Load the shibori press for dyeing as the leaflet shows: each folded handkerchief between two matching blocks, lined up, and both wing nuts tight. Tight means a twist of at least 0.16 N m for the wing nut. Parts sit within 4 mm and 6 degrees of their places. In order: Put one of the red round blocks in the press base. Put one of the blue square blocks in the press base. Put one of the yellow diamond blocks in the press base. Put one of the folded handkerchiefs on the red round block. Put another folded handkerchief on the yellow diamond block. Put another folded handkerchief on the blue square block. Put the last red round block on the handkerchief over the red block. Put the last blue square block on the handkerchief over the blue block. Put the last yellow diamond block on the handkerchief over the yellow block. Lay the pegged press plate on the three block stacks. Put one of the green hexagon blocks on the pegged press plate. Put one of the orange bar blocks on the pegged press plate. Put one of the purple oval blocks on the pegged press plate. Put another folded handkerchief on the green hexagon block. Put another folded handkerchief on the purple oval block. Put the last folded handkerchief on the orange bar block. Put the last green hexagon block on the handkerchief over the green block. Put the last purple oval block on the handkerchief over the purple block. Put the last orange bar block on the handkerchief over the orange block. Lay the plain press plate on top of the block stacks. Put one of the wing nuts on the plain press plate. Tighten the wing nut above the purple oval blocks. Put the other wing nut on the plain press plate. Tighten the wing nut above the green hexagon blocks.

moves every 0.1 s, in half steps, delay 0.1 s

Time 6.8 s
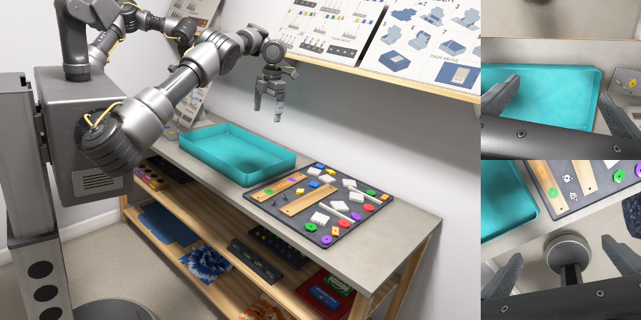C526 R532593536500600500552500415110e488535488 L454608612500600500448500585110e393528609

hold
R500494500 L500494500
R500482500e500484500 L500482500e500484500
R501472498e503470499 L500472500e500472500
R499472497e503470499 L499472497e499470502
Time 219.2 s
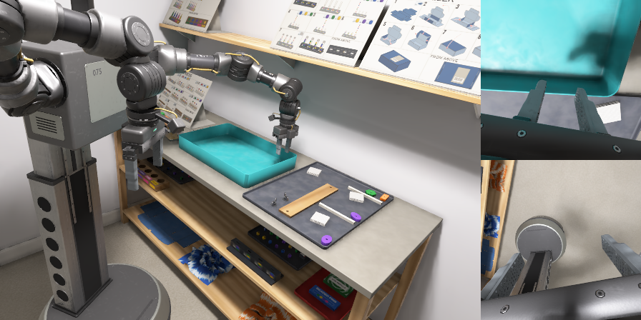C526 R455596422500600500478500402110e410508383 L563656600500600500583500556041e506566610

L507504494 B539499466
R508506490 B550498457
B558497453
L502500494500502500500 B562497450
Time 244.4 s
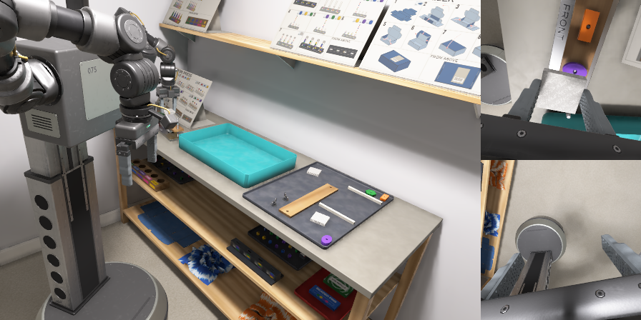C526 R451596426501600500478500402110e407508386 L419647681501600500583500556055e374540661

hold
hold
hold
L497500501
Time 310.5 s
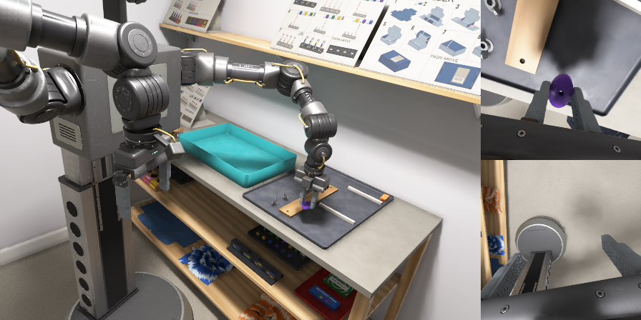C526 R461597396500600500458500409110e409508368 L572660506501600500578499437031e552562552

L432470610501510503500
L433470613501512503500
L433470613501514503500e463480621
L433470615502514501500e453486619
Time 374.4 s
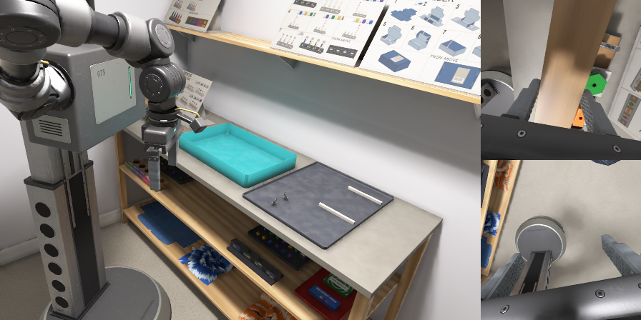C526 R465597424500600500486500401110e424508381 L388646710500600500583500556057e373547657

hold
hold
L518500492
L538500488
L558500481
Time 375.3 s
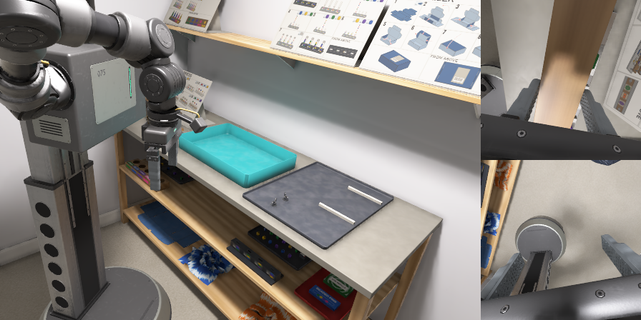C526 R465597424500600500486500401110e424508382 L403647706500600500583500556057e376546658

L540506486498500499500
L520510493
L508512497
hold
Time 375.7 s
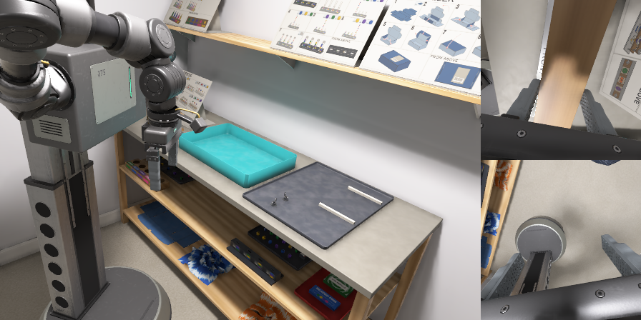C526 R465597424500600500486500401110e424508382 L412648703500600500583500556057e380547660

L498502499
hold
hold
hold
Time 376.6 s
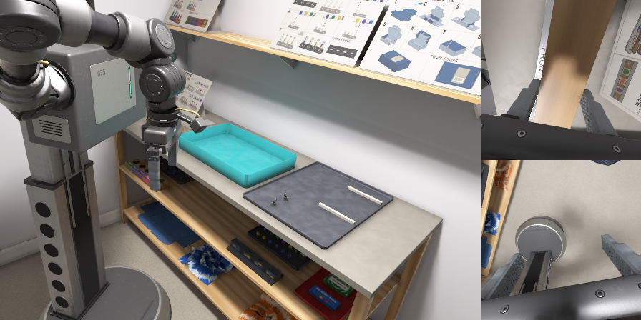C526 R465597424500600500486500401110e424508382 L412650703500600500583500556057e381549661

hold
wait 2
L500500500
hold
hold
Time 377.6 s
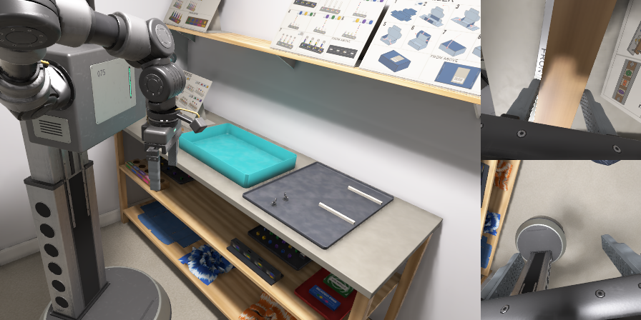C526 R465597424500600500486500401110e424508382 L412653703500600500583500556057e381550661

L500518500
L500508500
hold
hold
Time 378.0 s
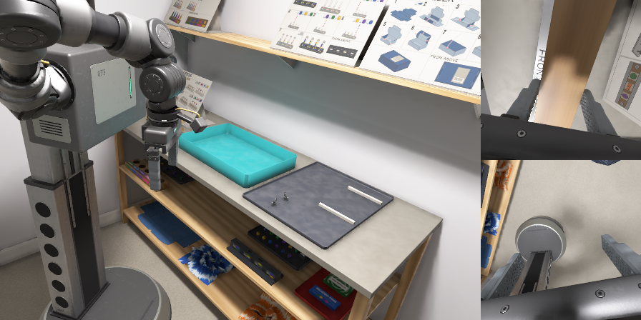C526 R465597424500600500486500401110e424508382 L413656703500600499583500556057e382552661

hold
hold
L500500500500500500511
hold
hold
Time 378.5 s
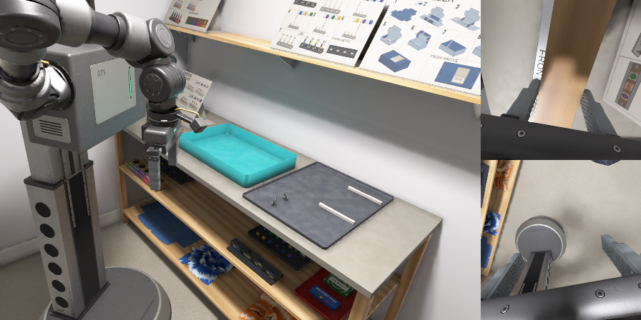C526 R465597424500600500486500401110e424508382 L413656703500600500583500556063e382552661

hold
L500496500e496502498
L501480498e489494495
L502460494e488478493
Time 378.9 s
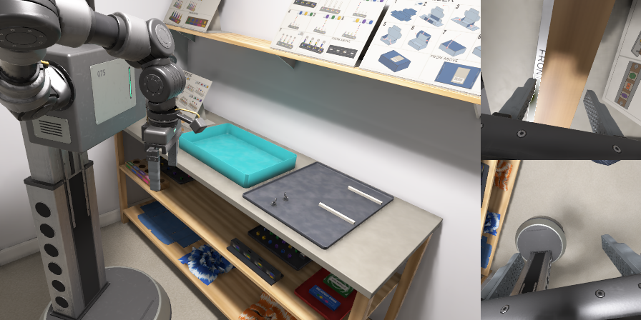C526 R465597424500600500486500401110e423508382 L413656703500600500583500556068e382552661

L521450476
L544456451500500500472
L568472426500504500500
L585490410500506500500
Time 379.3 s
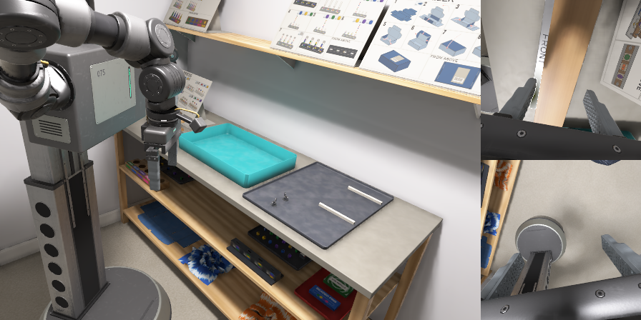C526 R465597424500600500486500401110e424508382 L419646696500600500583500556060e379547660

L593500402500510500500
L593502402500512500500
L594502400498512499500e552516520
L592500400497512501500e566520523
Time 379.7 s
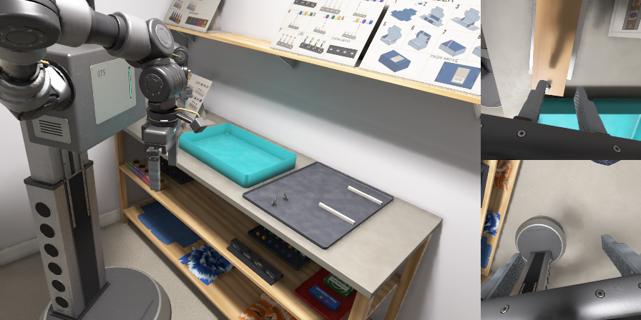C526 R465597424500600500486500401110e424508382 L438646675500600501587500550040e385546662

L594500400497514501500e579520524
L594500400498516499500e596520520
L593500402500516500500e610508516
L593500402500516500500
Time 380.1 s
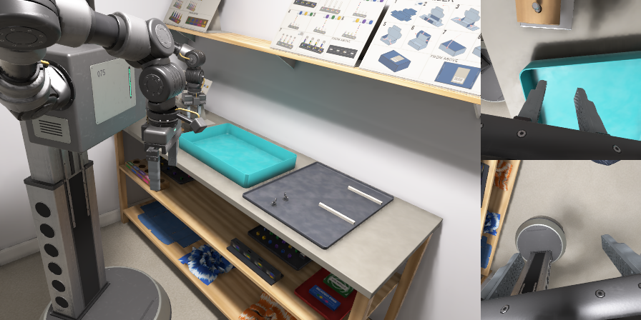C526 R465597424500600500486500401110e424508382 L458646654500600500592500540040e401551666

L591502401500518500500e627518501
L592502400498518499500
L590502399498518499500
L589500405500518500500
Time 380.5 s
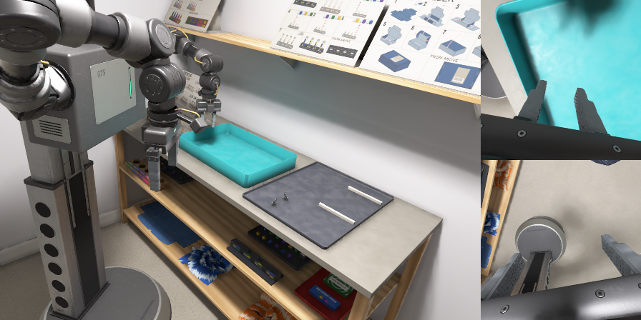C526 R465597424500600500486500401110e424508382 L477646633500600500596500528040e428555667

L574500422500516500500
L557500437500512500500
Re500500500 L548500448500510500500e569516470
L548500447500510500500e571502469
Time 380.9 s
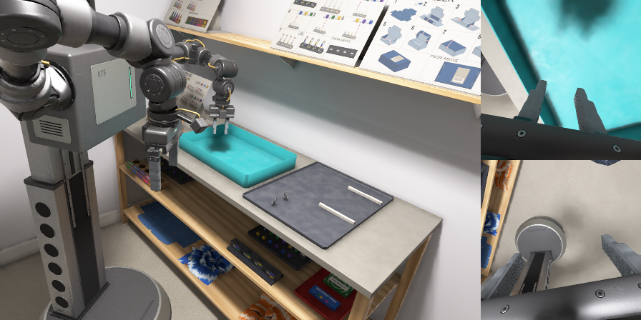C526 R465597424500600500486500401110e423508382 L492646617500600500598500518040e451564661

L569498429500514500500e592494452
L583500409500516500500e611488431
L594500399500518500500e617472417
L593502398500518500500e609458405
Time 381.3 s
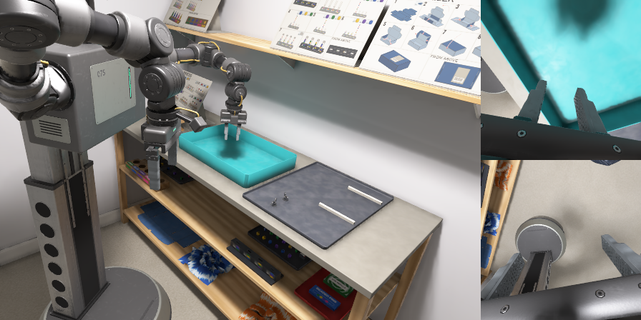C526 R465596424500600500486500401110e423508382 L507646601500600500600500508040e470564650

L592500400500518500500e601446393
L590498403501518498500e590452388
L592496404499516497500e577472389
L591500401498516499500
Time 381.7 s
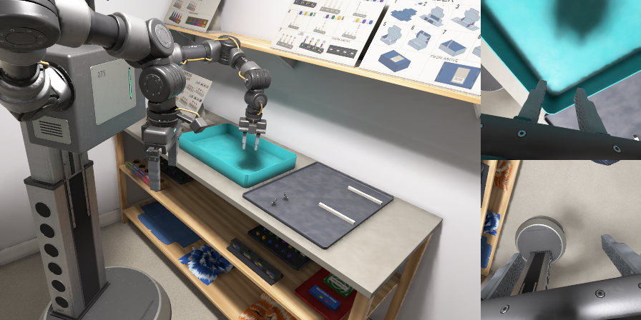C526 R465596424500600500486500401110e423508382 L526646579499600501600501494040e492554627

L592508400500516500500
L589516401501514498500
L585534405499512497500
L580556412498512499500
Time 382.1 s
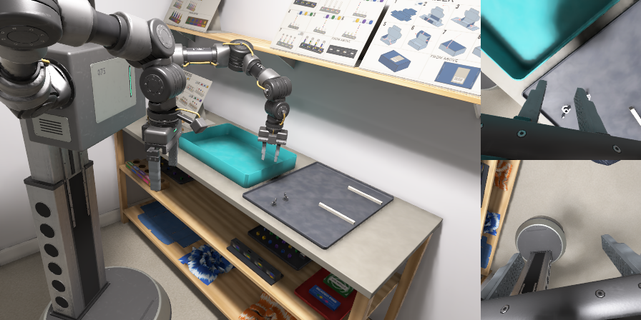C526 R465597424500600500486500401110e424508381 L546648558500600501599500484040e505554601

L568574426500510500500
L557580437500508500500
L540566456
L525544471499502497500
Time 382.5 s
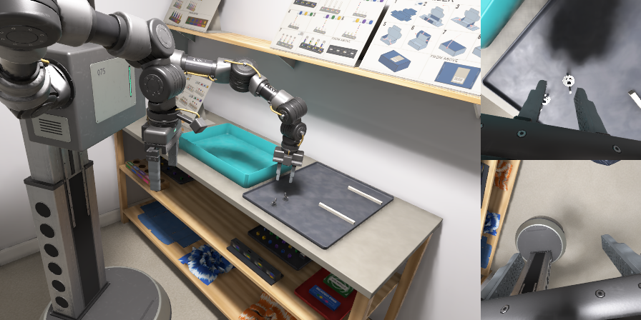C526 R465597424500600500486500401110e424508381 L560662543499600500597501477040e510566571

L511522489
hold
hold
hold
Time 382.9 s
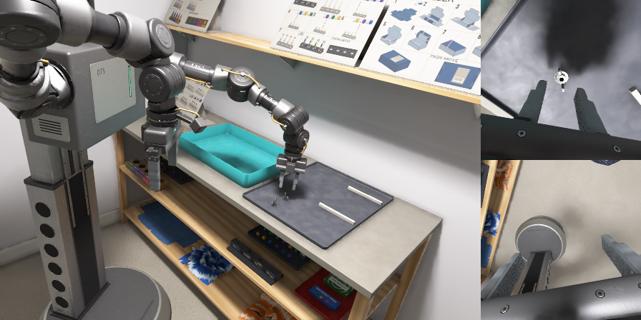C526 R465597424500600500486500401110e424508381 L562666541500600500597500476040e508573561

hold
hold
L498500499
hold
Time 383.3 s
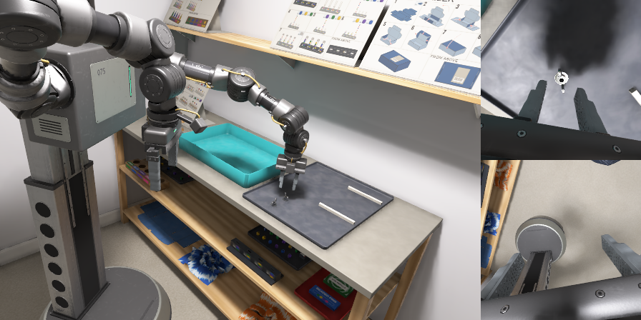C526 R465597424500600500486500401110e424508381 L562667541500600500597500476040e508573562

hold
L500502500500500500487
L501516498500498500500
L502530496
L503542499
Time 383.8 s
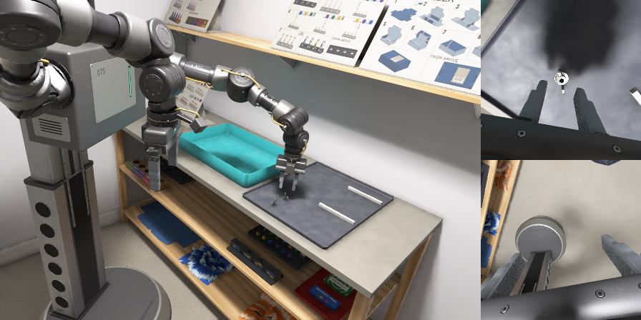C526 R465597424500600500486500401110e424508381 L562668540500600500597500477032e508574561

L503546499
L500538500
L500524500
L500512500
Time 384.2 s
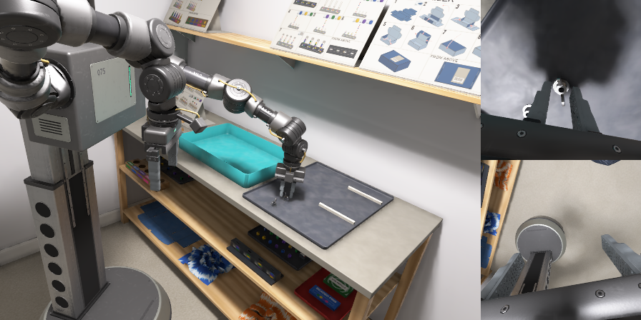C526 R465597424500600500486500401110e424508381 L562677540500600500597500477027e505583554

hold
hold
L502500501500500500482
hold
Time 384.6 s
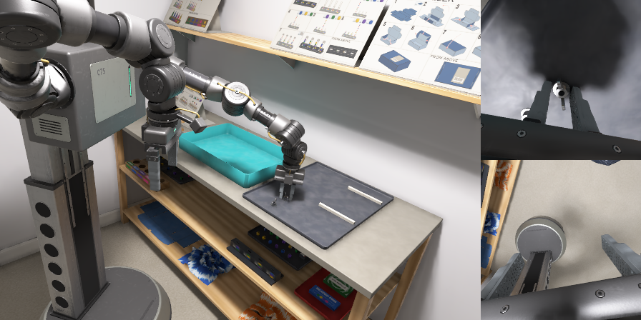C526 R465597424500600500486500401110e424508381 L562678540500600500597500477027e504585553

hold
hold
L498498499
L498498499500500500494
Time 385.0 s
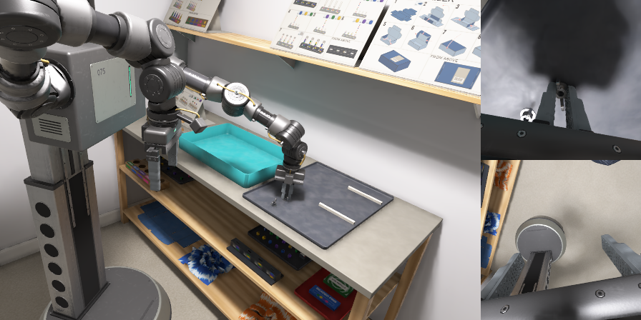C526 R465597424500600500486500401110e424508381 L563678540500600500597500477014e504585552

hold
hold
L499480502
L498458506
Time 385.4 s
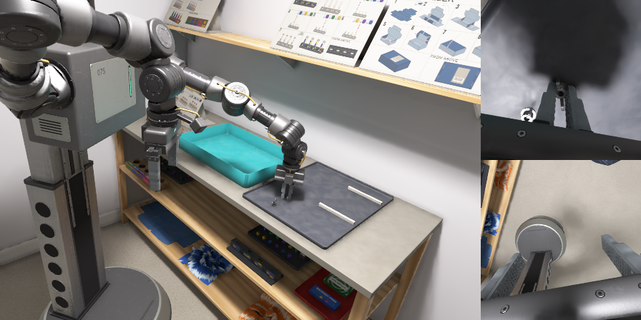C526 R465597424500600500486500401110e424508381 L562678540500600500597500477014e504585553

L487436516500498500500
L471424527
L456414542499494502500
L440414560499488502500
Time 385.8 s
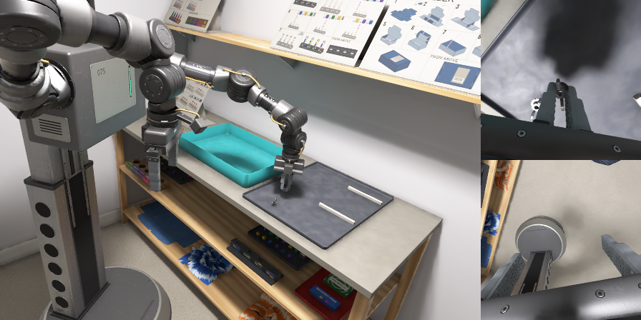C526 R465597424500600500486500401110e424508381 L560666543501600501598499478014e509572568

L428422574499482502500e486430642
L419434581499478502500e472432634
L410456586499474502500e462444623
L407476589498472504500e454466615
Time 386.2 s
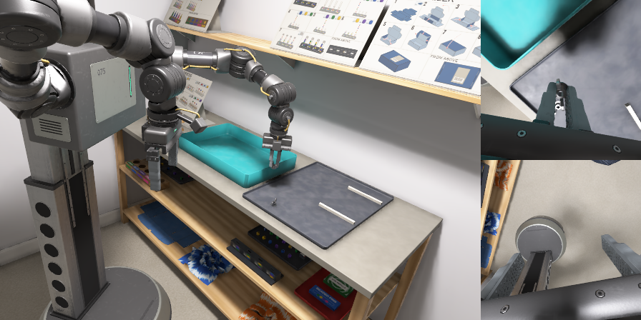C526 R465597424500600500486500401110e424508381 L546650557501600500599499490014e506558598

L404490594500470504500
L403498596501470503500
L403500596499468502500
L404502594499466502500
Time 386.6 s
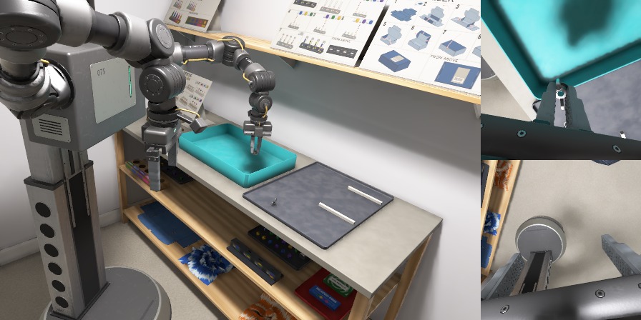C526 R465597424500600500486500401110e424508381 L527646577501600500599499510014e495554623

L404502594501466503500
L402502594501466503500
L405500593499464502500e395512586
L407500593499466502500e386514580
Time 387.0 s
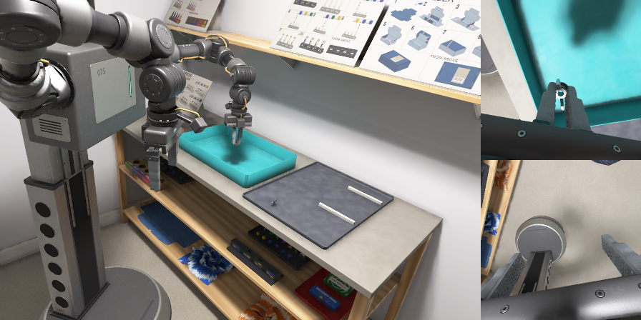C526 R465597424500600500486500401110e424508381 L507646597501600500594499535014e477557645

L408500591499466502500
L405502593501466503500
L406502591502468501500
L406500591500468500500e354522543
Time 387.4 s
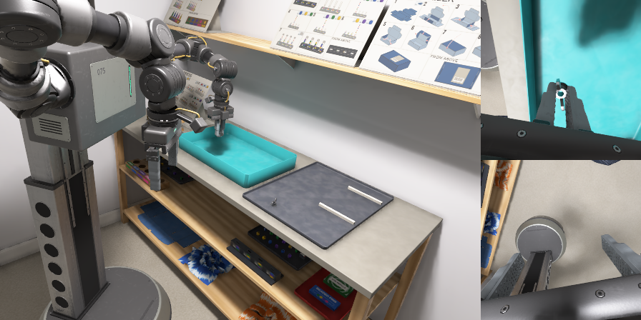C526 R465597424500600500486500401110e424508381 L487646617500600500582500557014e451561661

L406500591500470500500e355498530
L407500593501470503500e360470518
Re500500500 L407500593502472501500e370444504
L409498592500476500500e379430493
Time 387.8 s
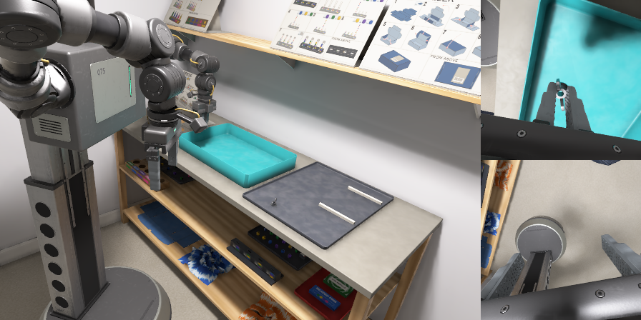C526 R465597424500600500486500401110e424508381 L467647636500600499567501574014e420561668

L409492592500480500500e388440483
L409488594503480499500
L414484587501486498500
L419480581500492500500
